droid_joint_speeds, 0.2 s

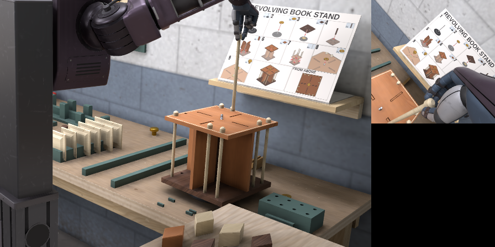R joints 125 36 -114 97 91 -57 45, 560 -85 512, 1 0 -100, 95 31 1, 9, tips 12 26 104, 20 47 105, 5 47 105, -9 36 47, -18 35 43. Torso joints 786. Base. Camera -660 -1161 696, 67 70 -27, 73 -68 6

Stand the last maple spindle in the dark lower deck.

[0.03, -0.51, 0.07, 0.05, -0.08, -0.01, 0.58, 1.00, 0.000, 0.000, 0.000, 0.000, 0.000, 0.000, 0.000, 0.000, 0.000, 0.000, 0.000, 0.000, 0.000, 0.000, 0.000, -0.004, 0.000, 0.000, 0.00]
